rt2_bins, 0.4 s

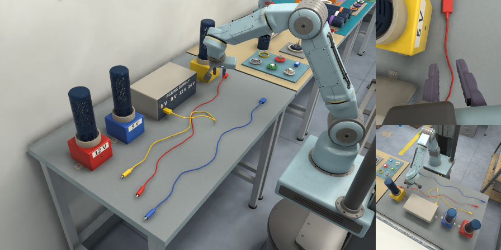R 589 15 80, 17 -38 -91, -91 -42 0, 26. Camera -22 1079 773, 45 -64 -63, -81 -59 3

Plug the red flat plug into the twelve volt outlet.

0 129 126 121 128 128 128 164
